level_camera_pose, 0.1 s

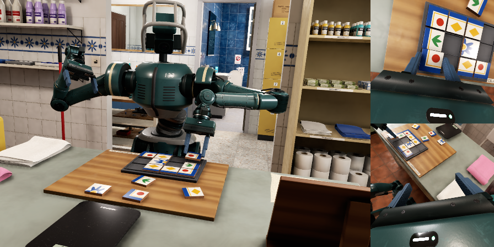R -413 163 1255, 39 62 -68, -69 -29 -66, 110. L 50 353 1048, -17 87 -47, -97 -5 25, 54. Base. Camera 413, 1 23 97, 100 -5 0
R397541564539562432431471434110 L513588512483587453403495525054 B500500500

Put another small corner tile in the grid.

L513588512484587454403495523048
